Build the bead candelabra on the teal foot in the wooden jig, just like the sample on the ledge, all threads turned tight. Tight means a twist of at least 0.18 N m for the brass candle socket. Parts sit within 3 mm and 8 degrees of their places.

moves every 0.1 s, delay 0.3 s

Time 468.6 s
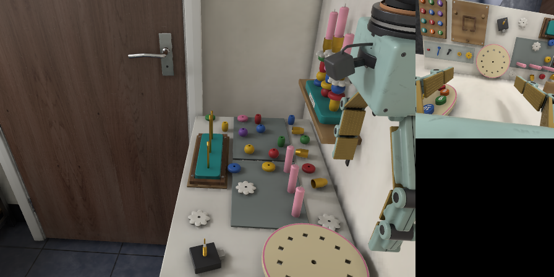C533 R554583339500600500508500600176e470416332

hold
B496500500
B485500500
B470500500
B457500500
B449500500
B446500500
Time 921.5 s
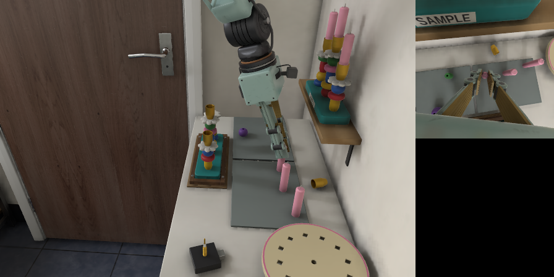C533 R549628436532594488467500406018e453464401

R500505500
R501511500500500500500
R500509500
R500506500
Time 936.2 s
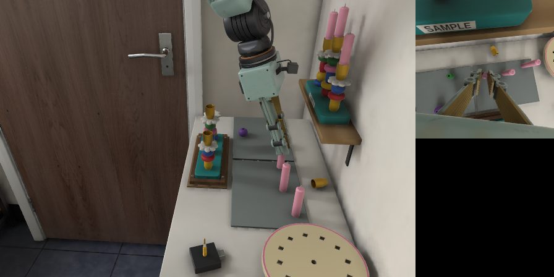C533 R549627436532594488467500406018e452463401

hold
R500500500500500500511
hold
hold
hold
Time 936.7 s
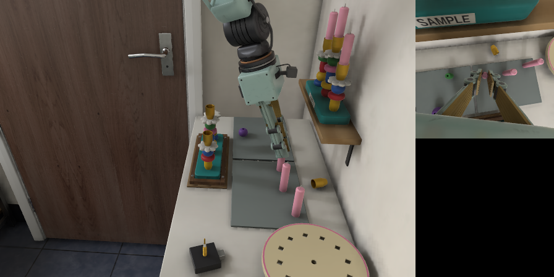C533 R549628436532594489467500406018e453464401

hold
hold
hold
hold
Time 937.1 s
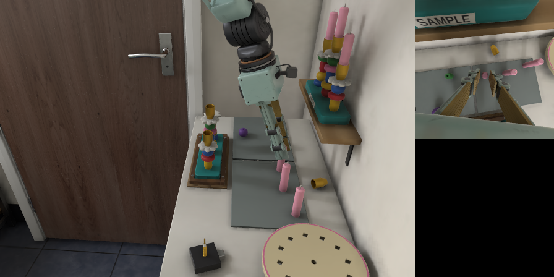C533 R549628436532594489467500406030e453464401

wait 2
R500483500
R500468500500500500506
R499467500
R500481500
R500493499
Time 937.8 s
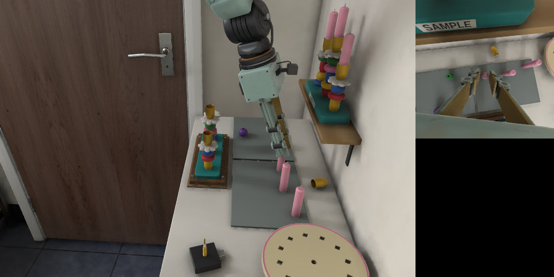C533 R549621436533594489467500406030e450459400

hold
hold
hold
hold
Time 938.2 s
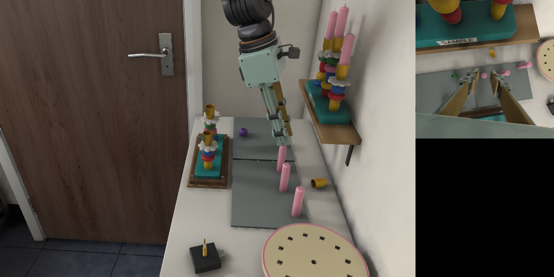C533 R549616436533594489467500406036e449456399

R500500501
hold
hold
hold
R500515500
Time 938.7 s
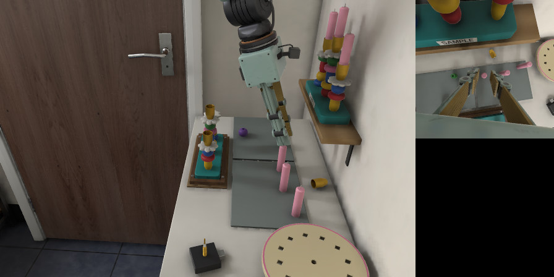C533 R549616436532594489467500406036e449456399

R500530500
R501533500
R500523500
R500509500
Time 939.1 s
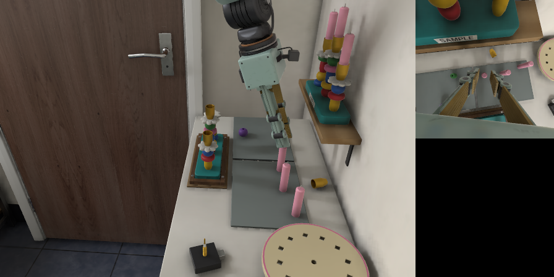C533 R549622436532594489467500406036e451460400

R500504500
hold
R500500500500500500478
hold
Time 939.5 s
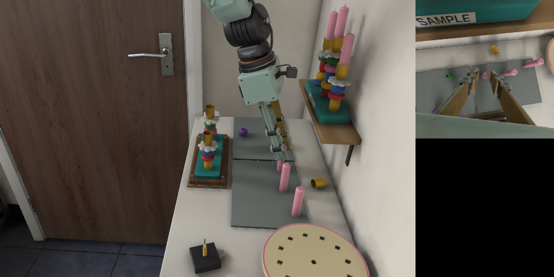C533 R549628436533594489467500406036e453464401

hold
hold
hold
hold
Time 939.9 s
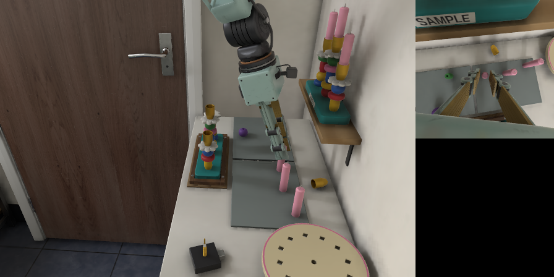C533 R549628436532594488467500406019e453464401

R499500500500500500493
R499500500500500500504
R500500500
hold
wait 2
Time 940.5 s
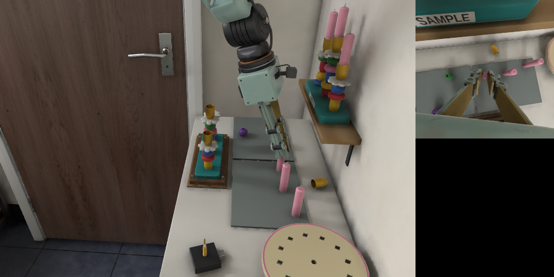C533 R549628436533594488467500406018e453464402

hold
R500491500
R500484500
R499490500
R500504500
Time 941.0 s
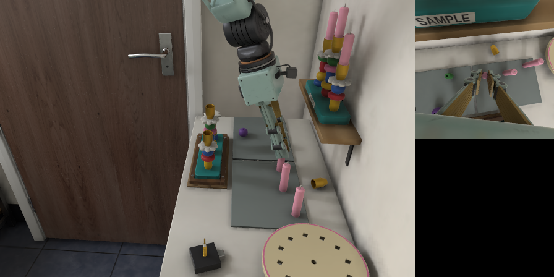C533 R550627436533594489467500406018e452463401

R501512500
R500510500
R500506500
hold
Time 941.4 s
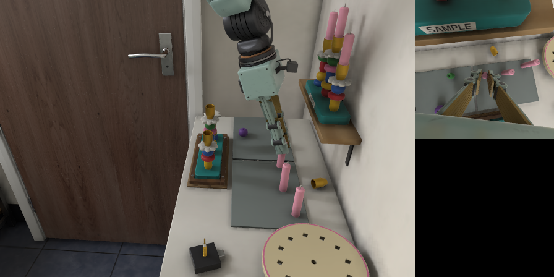C533 R549626436532594488467500406018e452463401

hold
hold
R500500500500500500511
R500500500
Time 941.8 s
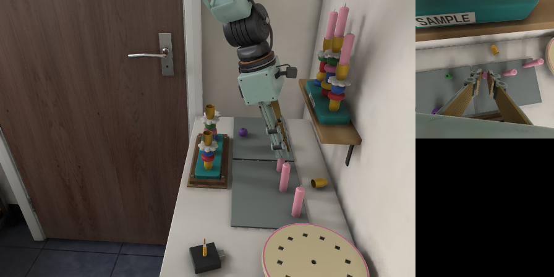C533 R549628436533594488467500406018e453464401

hold
hold
hold
hold
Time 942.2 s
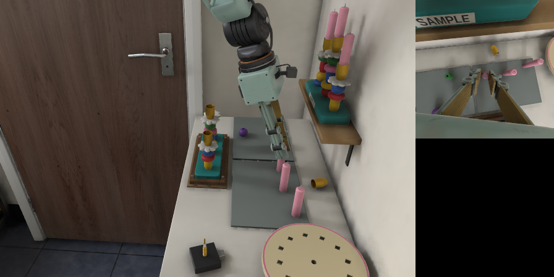C533 R549628436533594489467500406030e453464401

hold
hold
R500483500
R500468500500500500506
R499467500
